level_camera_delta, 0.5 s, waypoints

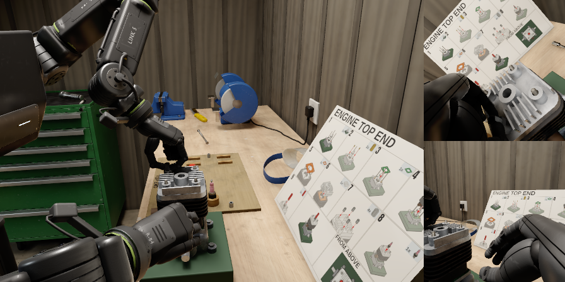R -74 287 398, -4 62 78, 87 -36 34, 11, tips 13 27 105, 18 51 105, 3 51 105, -10 52 102, -23 53 92. L -97 276 571, 0 100 0, -100 0 -6, 2, tips 15 -26 90, 16 -46 91, 5 -36 61, -9 -34 54, -18 -33 49. Base. Camera 462, -1 35 94, 100 4 0

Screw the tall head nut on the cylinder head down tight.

R501500502500500500500i500501500m500500500r500500500l500500500 L500500499499632501498t500492497i502508496m500500495r500500497l500500496 B500500500
